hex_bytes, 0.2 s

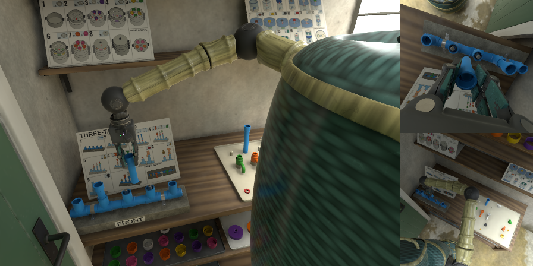R -277 472 673, 1 100 0, -97 0 -23, 31. Base. Camera 722, -2 48 88, 100 4 0

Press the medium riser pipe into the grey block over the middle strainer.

8A0950834800800800FFC800800800
